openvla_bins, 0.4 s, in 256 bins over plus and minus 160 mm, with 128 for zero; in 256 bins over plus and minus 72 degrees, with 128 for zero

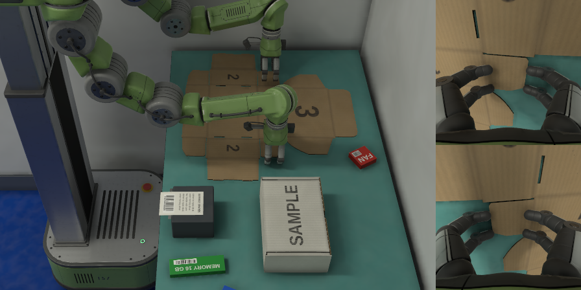R 164 13 1822, 0 51 86, 2 -86 51, 50, tips 18 -34 131, 18 32 131, -18 32 131, -18 -33 131. L 171 -231 2046, 0 81 59, 2 -59 81, 50, tips 18 34 131, 18 -32 130, -18 -32 130, -18 34 131. Base. Camera 1355, 0 -68 -74

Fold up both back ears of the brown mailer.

128 115 118 129 127 129 96 128 129 128 128 128 128 128 128 128 128 128 128 128 120 114 127 128 129 97 128 127 128 128 128 128 128 128 128 128 127 128 128 128 128
